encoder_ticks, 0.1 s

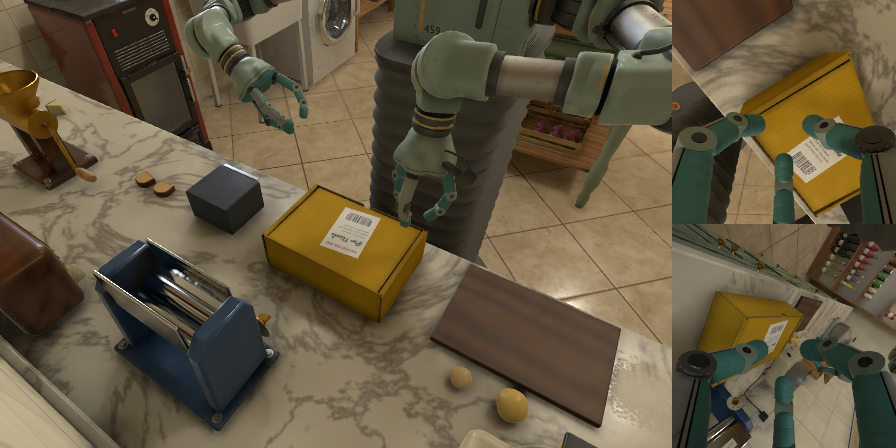R joints 41 70 -42 117 -79 73 101, 392 -203 200, 1 83 -56, 1 56 83, 34, tips 0 -25 147, 22 12 147, -22 12 146. L joints 95 32 -96 117 -130 102 55, 468 111 169, 18 0 -98, 98 1 18, 38, tips 0 27 146, 24 -14 147, -23 -13 146. Torso joints 457. Base. Camera 948 294 662, -57 -40 -72, -56 83 -3
2511,2840,1568,3379,1154,2880,3199,34,0,-25,147,22,12,147,-22,12,146,3126,2411,957,3376,569,3206,2671,38,0,27,146,24,-14,147,-23,-13,146,457,0,0,2048

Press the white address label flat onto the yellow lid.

2510,2840,1568,3378,1154,2880,3198,33,0,-24,146,22,12,147,-21,13,147,3159,2489,957,3388,600,3209,2600,38,0,27,147,23,-14,147,-23,-14,146,457,0,0,2048
